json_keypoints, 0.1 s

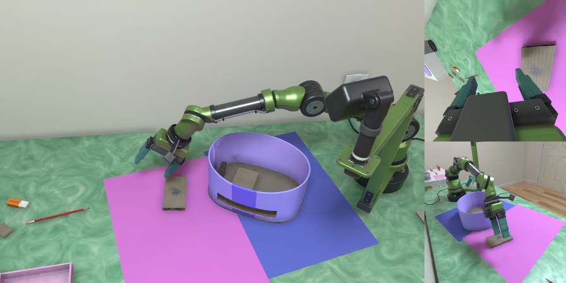R 513 501 106, 44 33 -83, -67 -50 -55, 88. Camera -122 1076 971, 44 -60 -67, -79 -61 2
{"arm": {"points": [460.0, 461.3, 205.7, 549.1, 528.1, 135.6, 477.4, 474.3, 76.0]}}

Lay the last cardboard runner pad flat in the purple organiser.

{"arm": {"points": [471.6, 470.7, 177.4, 561.7, 539.9, 111.1, 492.4, 486.4, 48.4]}}
